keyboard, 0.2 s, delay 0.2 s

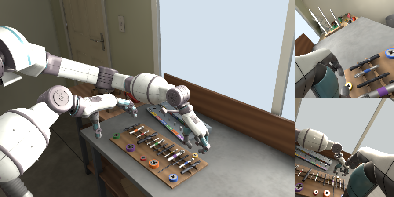R -145 508 856, 27 92 29, 83 -37 42, 119, tips 21 -14 152, 30 130 154, 6 130 154. L 172 746 992, 0 100 -6, -70 4 71, 19, tips 24 -31 133, 25 -85 135, 9 -54 93. Base. Camera 790, -2 44 90, 100 5 0

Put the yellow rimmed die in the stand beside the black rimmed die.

L> x1
